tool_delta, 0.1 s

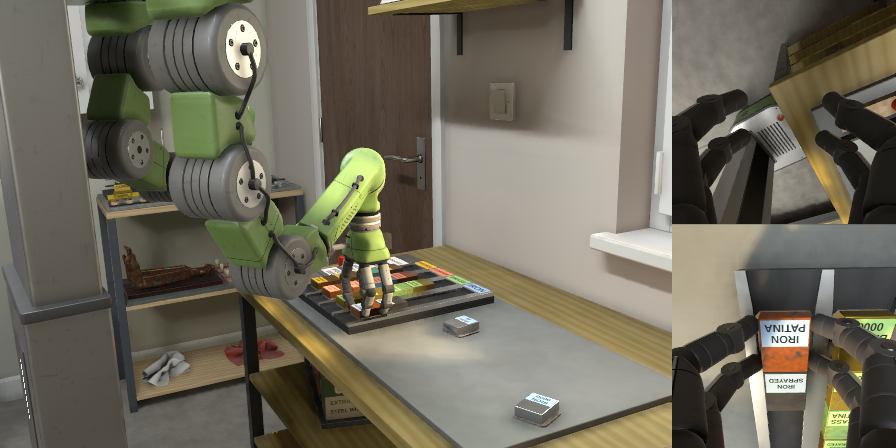R 39 451 1245, -1 100 0, -43 0 90, 39, tips 19 -26 146, 18 28 147, -18 28 147, -18 -27 146. L -237 366 1599, 0 100 0, 100 0 -5, 58, tips 18 38 147, 18 -37 147, -18 -37 147, -18 36 147. Base. Camera 498, -1 23 97, 100 4 0

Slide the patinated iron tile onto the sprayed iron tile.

R499500493500500500507t500494500i500505500m500505500r500493500 L500500500500500500501t500500500i500500500m500500500r500500500 B500500500
